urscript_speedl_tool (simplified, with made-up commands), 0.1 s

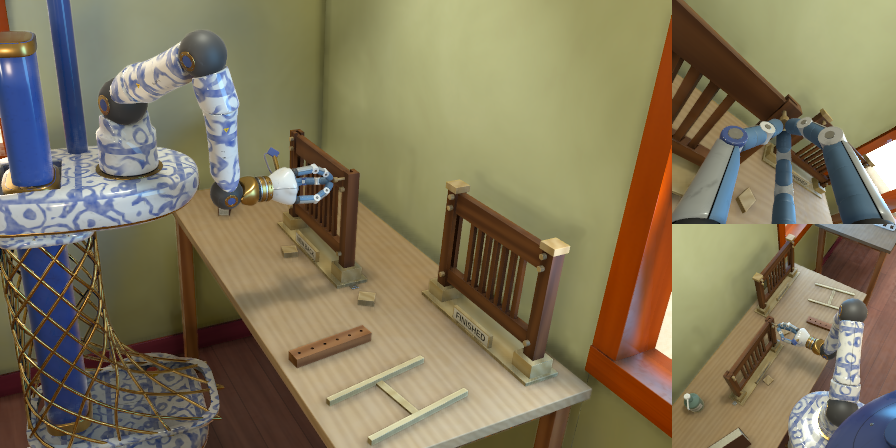R 1 653 1575, 89 3 44, 44 -26 -86, 4, tips 0 -10 146, 9 5 147, -9 4 147. Base. Camera 1635, 2 44 90, 100 -4 0

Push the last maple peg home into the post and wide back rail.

speedl(in_tool([0.000, 0.000, 0.000, 0.00, 0.00, 0.00]), a=5)
rq_move(255)
set_thumb([0.000, 0.012, 0.005])
set_index([-0.016, -0.008, 0.001])
set_middle([0.011, -0.007, 0.001])
set_base([0.000, 0.000, 0.00])
